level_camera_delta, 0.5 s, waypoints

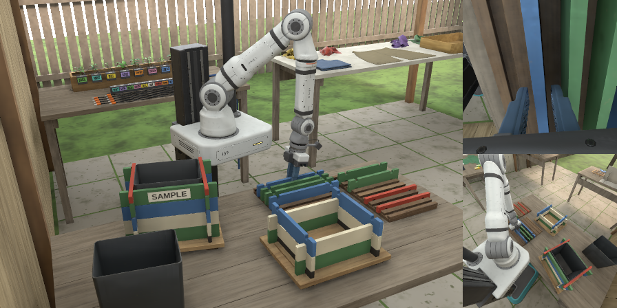R 210 822 1557, -18 98 -8, 39 0 -92, 24. Base. Camera 880, -1 41 91, 100 3 0

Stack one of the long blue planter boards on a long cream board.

R499503500500500500476 B500500500
